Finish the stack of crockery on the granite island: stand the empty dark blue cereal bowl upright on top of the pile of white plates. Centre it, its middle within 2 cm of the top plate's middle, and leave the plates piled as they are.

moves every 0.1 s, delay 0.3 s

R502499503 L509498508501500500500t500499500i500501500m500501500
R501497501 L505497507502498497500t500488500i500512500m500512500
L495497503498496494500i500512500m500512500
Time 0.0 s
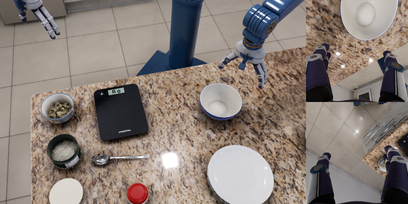C555 R402672450500600500585500447126t500425646i512574647m488574647e446586520 L579688409504600504415501553126t500575645i512426647m488426647e635611467

L485497500496496490500t500489500i500511500m500511500
R499501503 L481497499495496489500t500493499i500511499m500511499
L478498498495495488500t500494500i500511500m500511500
L476498496494495488500t500495500i500511500m500511500
L473498495494495487500t500494500i500512500m500512500
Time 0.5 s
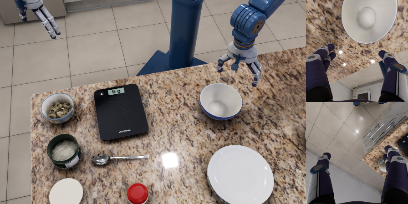C555 R403671450500600500585500447126t500425646i512574647m488574647e446586520 L574687408515599501414513549106t500562646i512439647m488439647e621593463

L471498495493494487500t500493500i500512500m500512500
L468498495493494486500t500492500i500505500m500505500
L468498495493494485500t500491500i500505500m500505500
L468501495492495485500t500491500
L469504495492495486500t500495500i500501500m500501500
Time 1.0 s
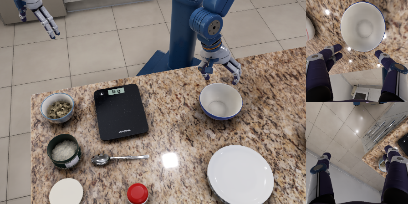C555 R402671450500600500585500447126t500425646i512574647m488574647e446586520 L559687404539592492416539538079t500553646i512457647m488457647e578576460

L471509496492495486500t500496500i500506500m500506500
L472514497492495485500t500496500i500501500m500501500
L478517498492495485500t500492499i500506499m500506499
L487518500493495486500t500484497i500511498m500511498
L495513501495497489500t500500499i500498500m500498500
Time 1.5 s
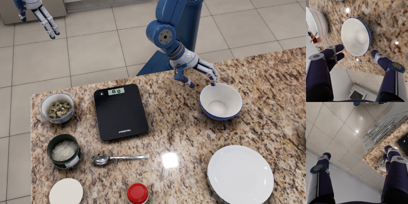C555 R402671450500600500585500447126t500425646i512574647m488574647e446586520 L543689401564576486428565523064t500543646i512462647m488462647e542585462

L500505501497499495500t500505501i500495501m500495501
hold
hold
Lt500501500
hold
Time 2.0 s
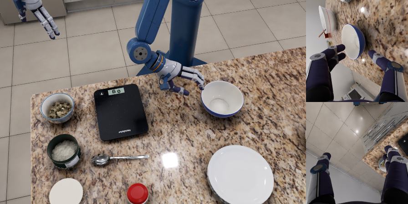C555 R402672450500600500585500447126t500425646i512574647m488574647e446586520 L537696400577561484440579512059t500538645i512463647m488463647e527601460

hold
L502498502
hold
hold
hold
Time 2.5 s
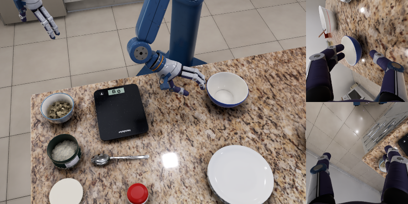C555 R402672450500600500585500447126t500425646i512574647m488574647e446586520 L538696400577562484440579512062t500540646i512461647m488461647e528601460

hold
L506497512t500495500i500505500m500505500
L512495523
L517499529t500495500i500505500m500505500
L521506529t500495500i500505500m500505500
L523517520i500503499m500503499
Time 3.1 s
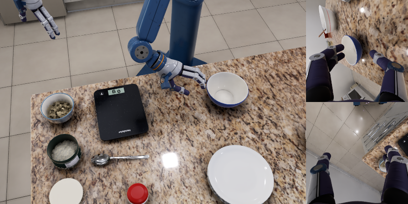C555 R402672450500600500585500447126t500425646i512574647m488574647e446586520 L539695401577562484440579513060t500539646i512462647m488462647e528599461

L522524509t500490498i500508498m500508498
L519526502t500496499i500503499m500503499
L515522500t500501500i500500501m500500501
L512517500
L509512501
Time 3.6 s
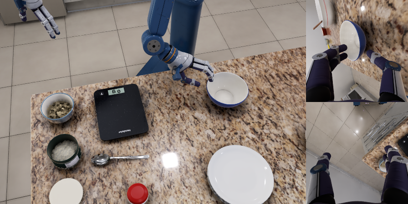C555 R402672451500600500585500447126t500425646i512574647m488574647e446586520 L549701412577562484440579512044t500531645i512470646m488470646e529595463

L505507501
L502501501
hold
hold
L501499502
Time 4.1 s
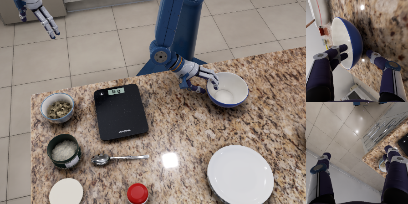C555 R402672450500600500585500447126t500425646i512574647m488574647e446586520 L554710411577562484440579512045t500531645i512470647m488470647e532601457

hold
hold
L501499502
hold
L501499502
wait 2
Lt500496501i500506500m500506500
hold
Lt500495500i500506500m500506500
Lt500494500i500506500m500506500
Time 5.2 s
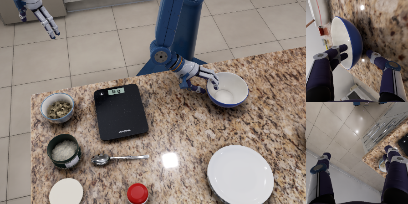C555 R402672450500600500585500447126t500425646i512574647m488574647e446586520 L554710412577562484440579513045t500531645i512470647m488470647e531601457

Lt500494500i500506500m500506500
Lt500494500i500506500m500506500
Lt500494500i500506500m500506500
Lt500494500i500506500m500506500
Lt500494500i500506500m500506500
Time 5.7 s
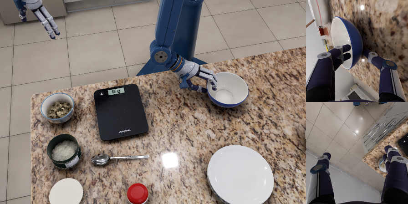C555 R402672450500600500585500447126t500425646i512574647m488574647e446586520 L554710412577562484440579513029t500524646i512478647m488478647e531601457

Lt500499500i500506500m500506500
Li500506500m500506500
Li500506499m500506499
Lt500500499i500506499m500506499
Li500506500m500506500
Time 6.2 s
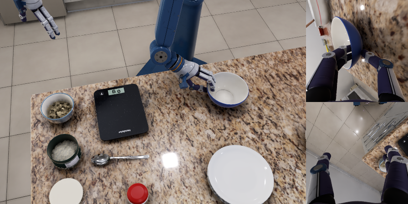C555 R402672450500600500585500447126t500425646i512574647m488574647e446586520 L554710412577562484440579513014t500517646i512486647m488486647e531601457

Lt500492497i500504498m500504498
Lt500491497
Lt500490498i500503498m500504498
Lt500492498i500505498m500505498
Lt500492497i500506497m500506497
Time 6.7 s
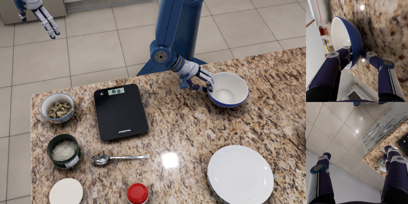C555 R402672450500600500585500447126t500425646i512574647m488574647e446586520 L554710412577562484440579513006t500518645i512495647m488494647e531601457

Lt500491497i500508497m500508497
Lt500490496m500508496
L501493501t500489496i500509496m500509496
L501485501
L501476500t500487495i500509496m500510496
L501469498i500511495m500511495
L501468496t500486494i500512494m500513494
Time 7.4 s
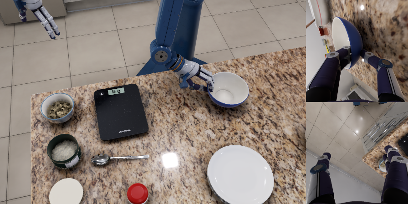C555 R402672450500600500585500447126t500425646i512574647m488574647e446586520 L554708411577562484439579513004t500515645i512494646m488494646e532600457

L501471495t500486494i500513493m500513493
L501480496
L500490498t500485493i500515492m500514492
Lt500484493m500515493
hold
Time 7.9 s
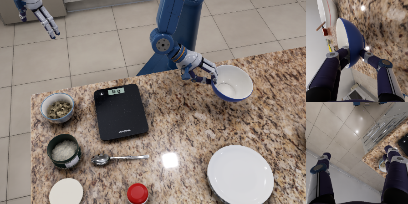C555 R402672450500600500585500447126t500425646i512574647m488574647e446586520 L555695409577562484439578513004t500514645i512493647m488493647e536590461

Lt500482492i500516492m500516492
L502496495499502498500
L502494481499504498500t500481491i500517491m500517491
L503492466499507498500
L504492455499510497500t500480490i500518490m500518490
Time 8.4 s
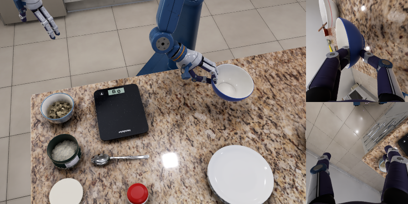C555 R402672450500600500585500447126t500425646i512574647m488574647e446586520 L554694408577562484439578513003t500514645i512494646m488494647e536589462

L505492448498513496500
L506493446498515496500t500478489i500520489m500519489
L506494446497516495500
L506495446497517495500
L506498448497516496500
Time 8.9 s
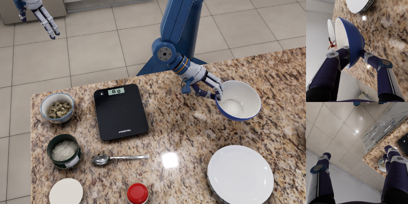C555 R402672450500600500585500447126t500425646i512574647m488574647e446586520 L556691386576559471445581521003t500513644i512494646m488494646e541594455

L506501450498515496500
L505504456498512496500
L505507463498510497500
L505511470498508498500
L505517481499505498500
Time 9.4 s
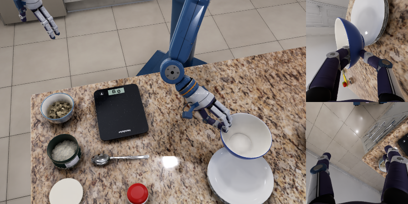C555 R402672450500600500585500447126t500425646i512574647m488574647e446586520 L557691360569554452456584531002t500513644i512494646m488494646e547604447

L504521491
L504521498500501499500
L503516502
L504512506
L504509509
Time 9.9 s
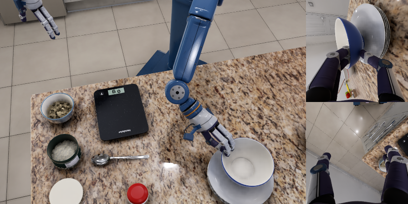C555 R402672450500600500585500447126t500425646i512574647m488574647e446586520 L559700344566551445463586536002t500513644i512494646m488494646e548620441

hold
L505502511
hold
hold
L506504512t500489495i500510495m500510495
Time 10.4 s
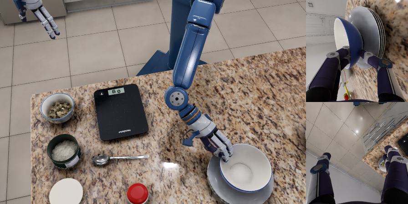C555 R402672450500600500585500447126t500425646i512574647m488574647e446586520 L558704342565551444462586535002t500513644i512494646m488494646e548627441

L506505512t500501500i500501500m500501500
L506504512502500499500t500502500i500498500m500498500
Lt500504500i500496500m500496500
L506505512t500511500i500486499m500486499
L505504512t500526501i500476499m500474499
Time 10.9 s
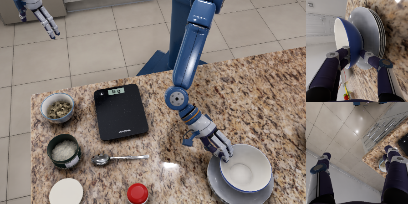C555 R402672450500600500585500447126t500425646i512574647m488574647e446586520 L558704341565551444462586534005t500515644i512493647m488493647e548627441

L502496513t500528501i500474500m500471500
L499487515501500499500t500516500i500478500m500478500
L493478519501500499500t500508500
L487469523500500499500
L480466527t500499500
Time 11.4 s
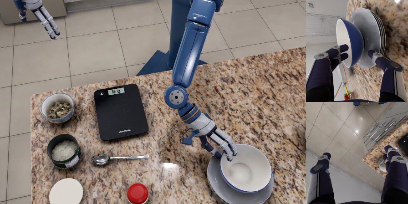C555 R402672450500600500585500447126t500425646i512574647m488574647e446586520 L557702342565551443462586535055t500540646i512468647m488467647e548625441

L477470529t500499500
L478478528
L483485523
L491492514
L498497507
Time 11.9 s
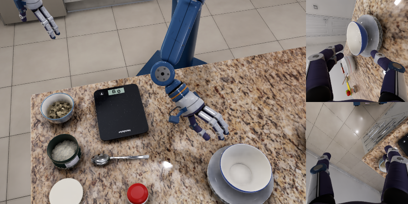C555 R402672450500600500585500447126t500425646i512574647m488574647e446586520 L548687350564551442462586534067t500543645i512459646m488459646e543609447

hold
L503498502
hold
hold
hold
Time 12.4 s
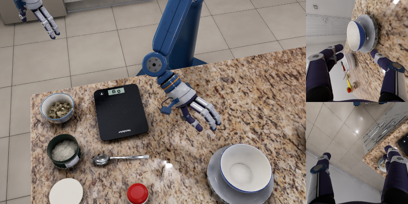C555 R402672450500600500585500447126t500425646i512574647m488574647e446586520 L542684356565551443463586535067t500542645i512459646m488459646e540604450

hold
hold
hold
hold
hold
